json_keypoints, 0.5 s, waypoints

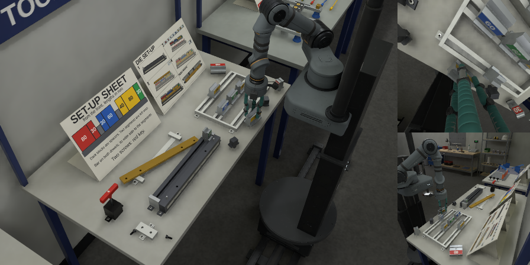R 314 88 908, 0 0 -100, 98 -20 0, 44. Base. Camera -219 1428 2295, 36 -58 -73, -85 -53 0
{"arm": {"points": [314.0, 88.9, 1028.5, 282.3, 94.8, 908.5, 345.1, 82.2, 908.4]}, "base": [0.0, 0.0, 0.000]}

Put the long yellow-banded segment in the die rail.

{"arm": {"points": [317.8, 99.6, 1115.4, 291.4, 104.8, 995.4, 344.0, 94.2, 995.4]}}
